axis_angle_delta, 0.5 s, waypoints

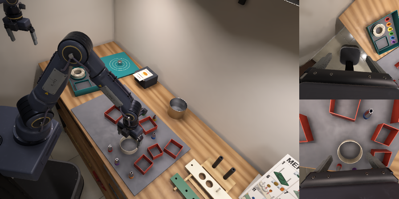R 111 -582 940, 1 1 -100, -49 -87 -1, 108. L 472 56 1154, 0 0 -100, 0 -100 0, 110. Base. Camera -399 -638 1791, 68 -1 -73, 11 -99 12

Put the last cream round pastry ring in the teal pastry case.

right position: -0.2 -0.1 -4.2; rotation: -0.61 0.79 0.03 0.7
left position: 0.0 0.1 0.0
base: 0.0 0.0 0.0
